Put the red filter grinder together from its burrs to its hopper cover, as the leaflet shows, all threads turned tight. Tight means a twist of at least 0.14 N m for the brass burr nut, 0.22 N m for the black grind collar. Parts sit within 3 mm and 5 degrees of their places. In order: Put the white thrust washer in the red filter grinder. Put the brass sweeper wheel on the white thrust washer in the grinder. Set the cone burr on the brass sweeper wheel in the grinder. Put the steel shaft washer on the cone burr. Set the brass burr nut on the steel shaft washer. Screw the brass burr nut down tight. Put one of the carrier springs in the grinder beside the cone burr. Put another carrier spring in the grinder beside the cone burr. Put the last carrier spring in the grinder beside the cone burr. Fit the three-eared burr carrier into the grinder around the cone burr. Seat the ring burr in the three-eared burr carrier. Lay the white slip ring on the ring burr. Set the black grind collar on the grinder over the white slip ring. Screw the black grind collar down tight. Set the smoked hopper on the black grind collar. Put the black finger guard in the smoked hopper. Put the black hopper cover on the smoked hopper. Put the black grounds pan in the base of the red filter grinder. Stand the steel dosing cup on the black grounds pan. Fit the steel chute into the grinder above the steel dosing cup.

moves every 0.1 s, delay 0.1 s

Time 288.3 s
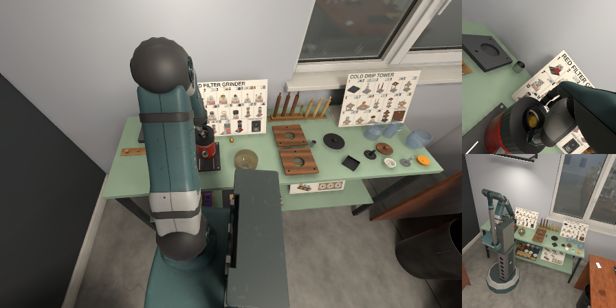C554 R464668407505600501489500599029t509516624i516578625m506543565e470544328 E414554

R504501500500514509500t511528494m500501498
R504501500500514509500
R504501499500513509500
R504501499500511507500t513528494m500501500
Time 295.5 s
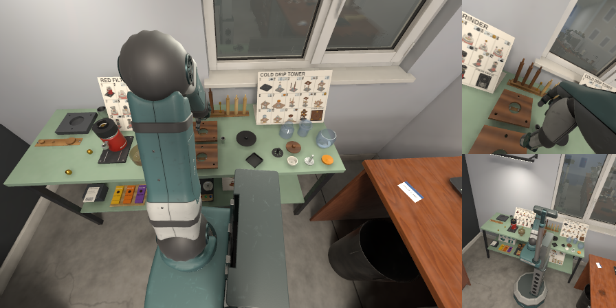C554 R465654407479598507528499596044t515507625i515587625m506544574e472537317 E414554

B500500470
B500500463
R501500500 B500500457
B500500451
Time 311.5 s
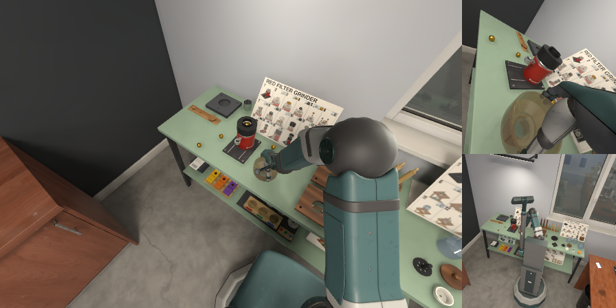C554 R538684367500600500494500600096t516479618i521609623m504604625e547556294 E537554

R497454509t498500499
R496455513
R494457518499499500500
R492460522i499490503m501493500
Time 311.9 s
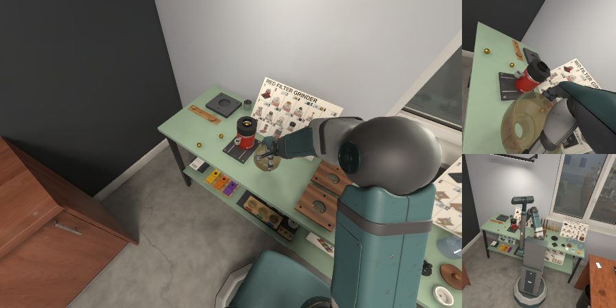C554 R537665371500600501493499600096t515478617i521608623m504604626e547547284 E537554

R490464527500498500500
R489467532
R488472536501498500500
R486477538501498500500
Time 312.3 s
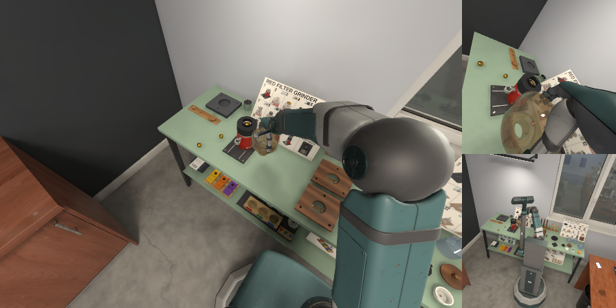C554 R534651381500600500491500600096t515478616i521608623m504604625e546545283 E537554

R485481540
R485484542500498500500t500501501i499491503m501492501
R485487542
R485490542501499500500
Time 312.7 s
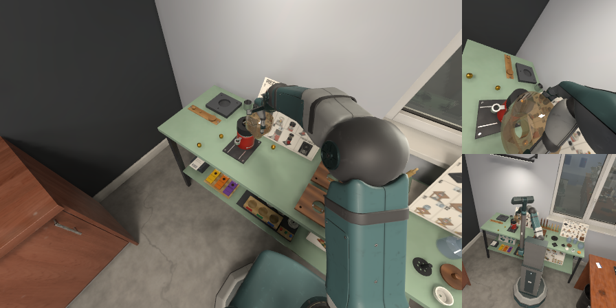C554 R527640400500600499488501599096t515478616i521608623m504604625e544553292 E537554

R485494543501499500500
R486499541501499500500
R489508530
R493514518502499500500
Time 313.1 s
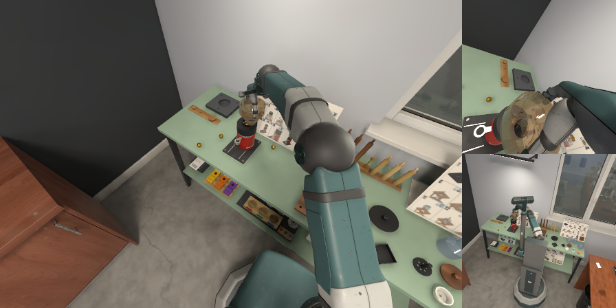C554 R520638418500600499486501599096t517477617i521608623m504603626e541571304 E537554

R497509508
R500502502
hold
hold
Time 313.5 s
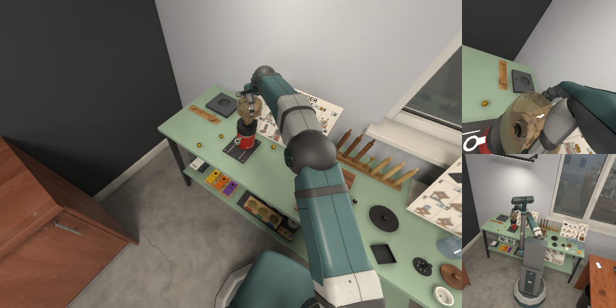C554 R519642423500600500485500599096t517477617i521608623m504603626e540579308 E537554

R499500500503501501500
R499502500505502502500t497502500
R500505500
R500509500
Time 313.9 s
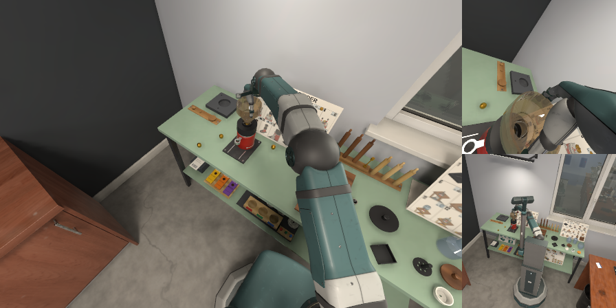C554 R518643423499600504486496599096t516477617i521608623m504603626e540576307 E537554

R500514500
R500516499500500500500t497501501i500493503m500495501
R500510499t500501500i500497501m500498500
Rt498499499i500500499m500501500
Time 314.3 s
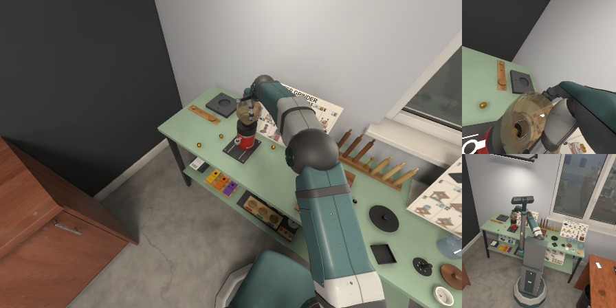C554 R518648423498600505486495599096t515478617i521608623m504603626e540578307 E537554

Rt501497497i500502498m500503499
R501500500t500495497i500504497m500505498
Rt501491494i499513491m500512491
Ri499510493m500515490
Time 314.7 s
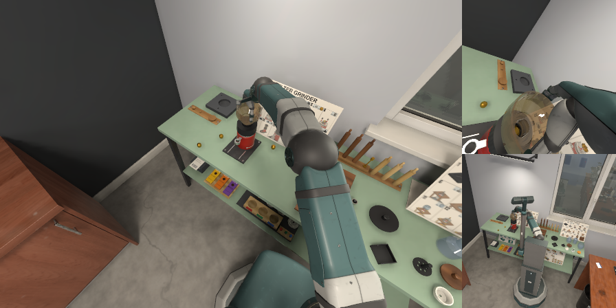C554 R518649423498600505486495599096t514475615i522611621m504607625e540578308 E537554

Rt501499499i500507496m500511493
Rt501503502
hold
Ri500499500
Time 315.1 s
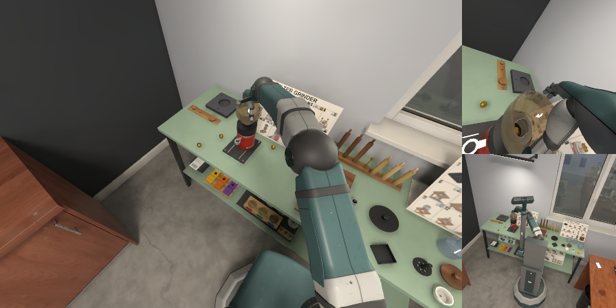C554 R518649423498600505486495599096t515471613i521621615m504621616e540578308 E537554

hold
Rt500501501
R500498500
R500491500
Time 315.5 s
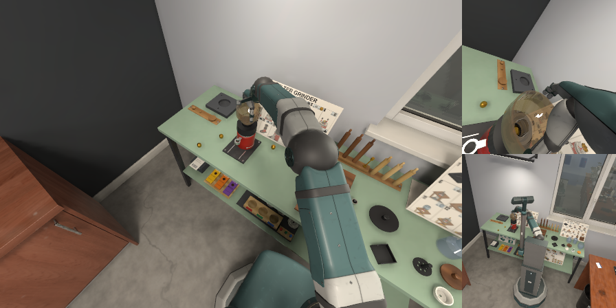C554 R518649423498600505486495599096t515473614i521620615m504621616e540578308 E537554

R500484500
R500481500
R500483499
R500491499
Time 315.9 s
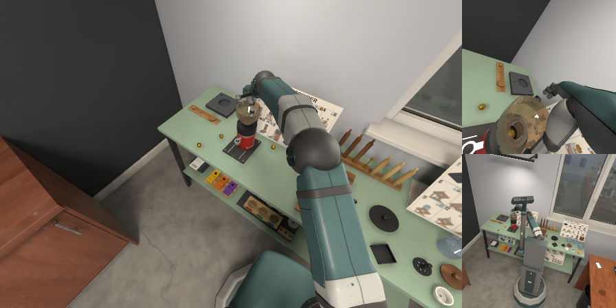C554 R518643423498600505486495599096t515473615i521620615m504621616e540576307 E537554

R500497500
hold
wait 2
Rt501501501i499498502m500493502
Rt501505504i497494505m500463501
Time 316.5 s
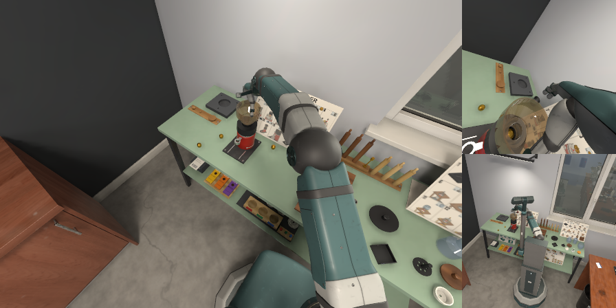C554 R518641423498600505486495599096t515473615i521620615m504621616e540575307 E537554

Rt502510506i495489507m501434482
Rt500512507i495487507m502435462
Rt501510505m501459459
Rm501485474
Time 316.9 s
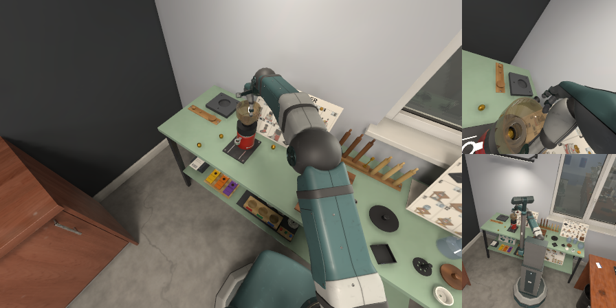C554 R518641423498600505486495599088t516482620i517611621m505558601e540575307 E537554

Rt499503501
Rm500499496
hold
Rm500500499
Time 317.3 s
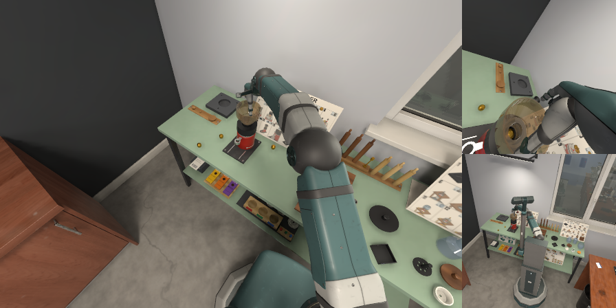C554 R518641423498600505486495599072t515488623i515606624m506543575e540575307 E537554

hold
R503491497
R507479494500501500500
R516474484500502500500
R527476474500504500500
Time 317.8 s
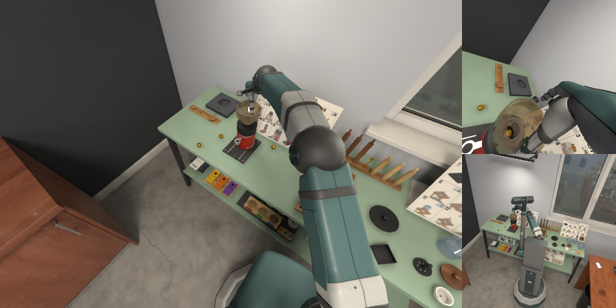C554 R520637422498600505487495599072t515488623i515606624m506543574e541572305 E537554

R536482467499505500500
R539490464499505500500
R540497463499506500500
R541500463499506500500t500504501i500496501
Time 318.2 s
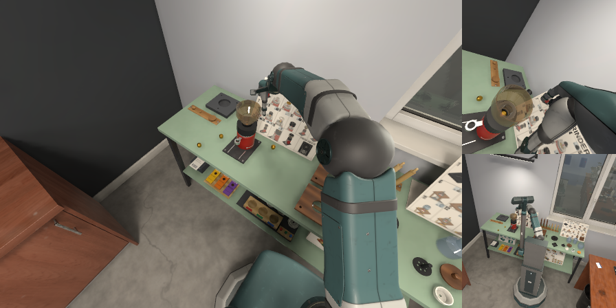C554 R531630411498600505493495600072t515488623i515606624m506543574e546555293 E537554

R542502462499506500500t500514502i500482502
R542504462499507500500t500513501
R542506463499507500500t500512501i500486501
R542507464498507500500i500489500
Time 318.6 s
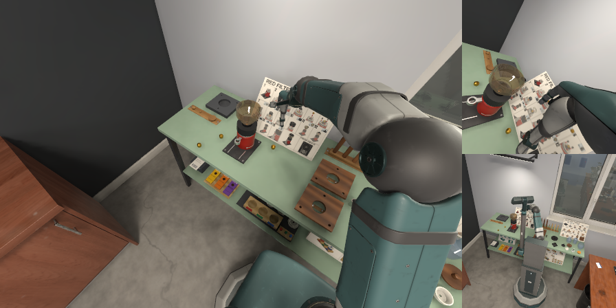C554 R548630395499600505502495600060t515494624i515595626m506543574e552543281 E537554

R542508463498508500500t500503499i500489500
R541509463499508500500t500501498i500490500
R542510463499508499500t500506499i500489500
R542510464499509499500t500509500i500494500
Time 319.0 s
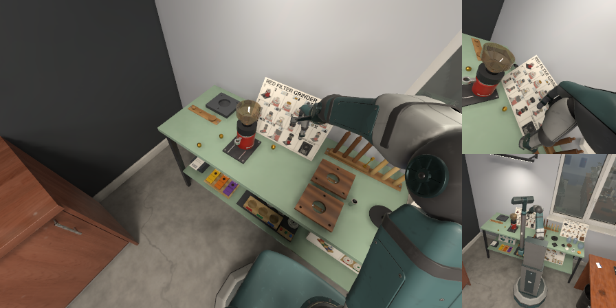C554 R566633379499600504514496599042t515504625i515580626m506543574e557537270 E537554

R542511463499510500500t500510500i500495500
R541511463499510500500t500510500
R541511463499510500500t500510500
R542512463499510500500t500500499i500497499
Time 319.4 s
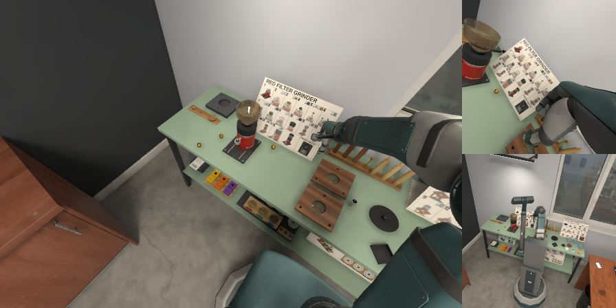C554 R584638361500600504529496596028t515515625i516572626m506543574e560534262 E537554

R542512463499511500500t500503499i500493498m500500499
R542512463499511500500t500501500i500499500m501500500
R542512463499511499500t500506500i500497500m500500499
R542513463499512499500t500508499i500495499m500500497
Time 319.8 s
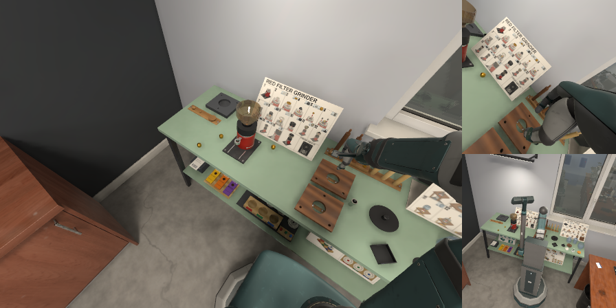C554 R601644345500600503544497590021t515519624i516567625m506543574e564533257 E537554

R543513462499512500500t500503500i500502500m500500499
R543514462499512500500m500500501
R542515462499513500500
R542515463500513500500m500500502
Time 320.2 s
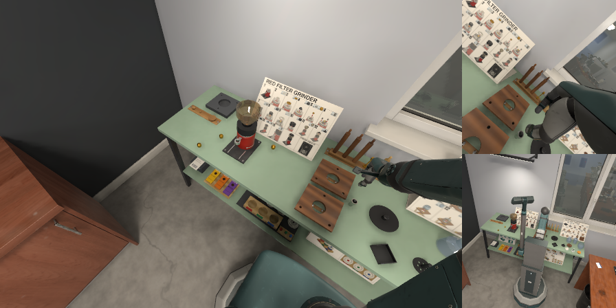C554 R618649330500600502560498580017t515524624i516568625m506543573e569533255 E537554

R542515462499513499500
R542515462499512499500
R542516462499512499500
R541517462499512500500
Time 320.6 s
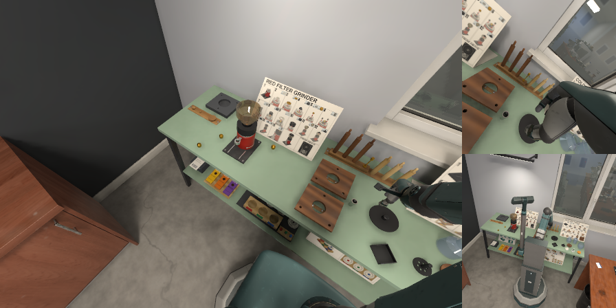C554 R635656314501600502574498568019t515523624i516570625m506543574e576534254 E537554

R541517462499512500500
R541518462500512500500
R541520462500512499500
R540521463500511499500
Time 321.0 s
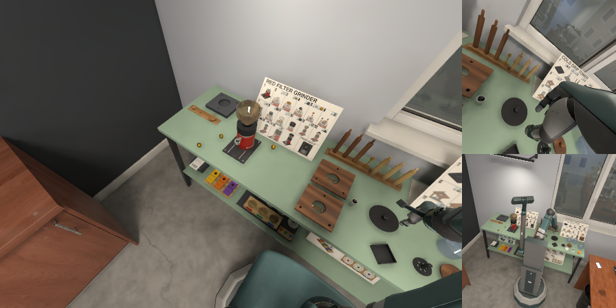C554 R649662301500600501584500555019t515523624i516570625m506543574e587538253 E537554

R540522463499511500500
R539523464499510500500
R538526464499510500500
R536529465500509500500
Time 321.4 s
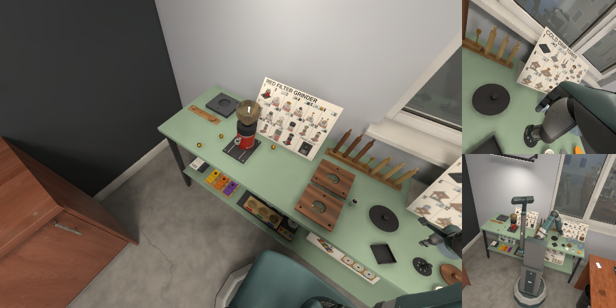C554 R668673284500600500592500538019t515523624i516570625m506543574e600545251 E537554

R532533469500508499500
R529536473500507499500
R521535480
R512530488499502499500
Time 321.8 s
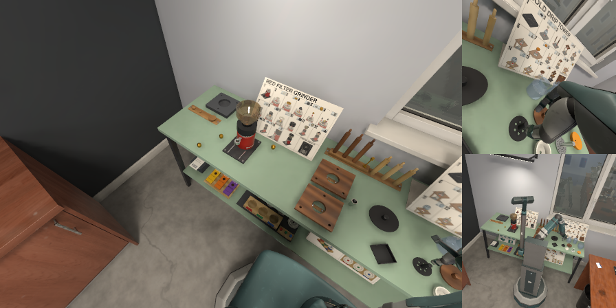C554 R680685273500600500596500528019t515523624i516570625m506543574e613557248 E537554

R505519494500501499500
R502508497
hold
hold
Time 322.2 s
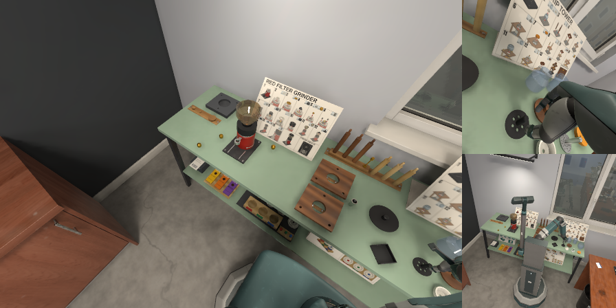C554 R684695268500600500597500524019t515523624i516570625m506543574e619564248 E537554

R500507504500499500500t500502500i500499500
R499515508500498500500t500503500i500498500
R499518507t500507499i500494499m500500498
R500516503t500502500i500499500m499500500
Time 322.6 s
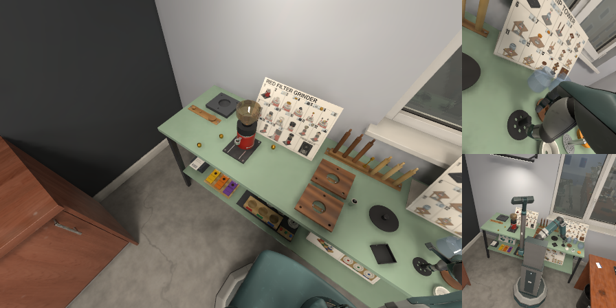C554 R684699270500600500597500526017t515525624i516570625m506543574e621566249 E537554

R500510501t500505499i500496499m500500499
Rt500499500i499500500m500500501
Rt500504499i500496499m500500499
Rt500502501i500498501m500500501
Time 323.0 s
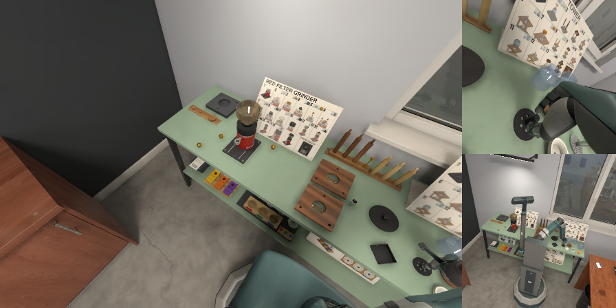C554 R684703271500600500597500526011t515529624i515566625m506543574e623570250 E537554

Ri500498501
Rt500502501i500498501
Rt500504500i500495500
Rt499505500i500494500
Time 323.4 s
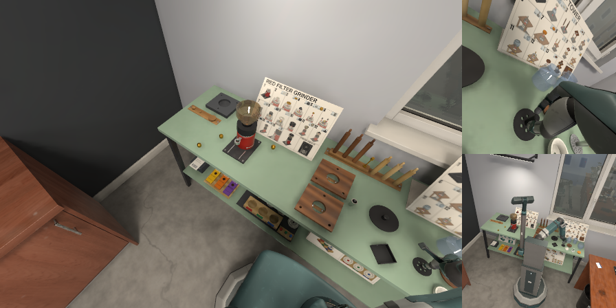C554 R684703271500600500597500526007t516531625i516564626m506543574e623570250 E537554

Rt499505500i500494500
Rt500502500i500498500
Rt501503498i501496498m500500499
Rt501507497i501492497m500500497
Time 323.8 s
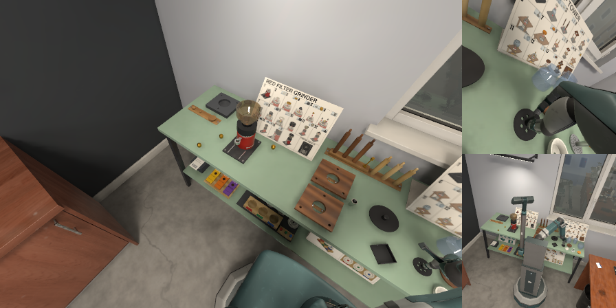C554 R684703271500600500597500526003t515534625i515560626m506543574e623570250 E537554

Rt501511496i502489496
Ri501491497m500500497
Rt501510497m500500497
Rm500500497
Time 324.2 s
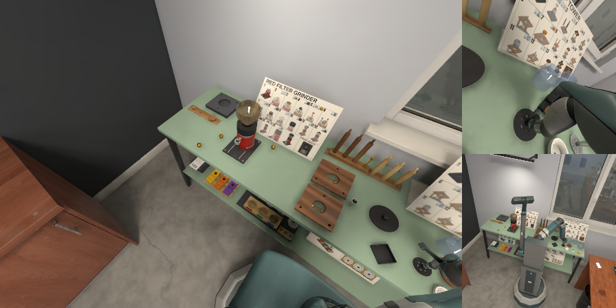C554 R684703271500600500597500526001t515535624i516559625m506544571e623570250 E537554

Rm500500497
hold
R500498500m500500497
R499486501
R496473503500499500500
R488463510500497500500m500500497
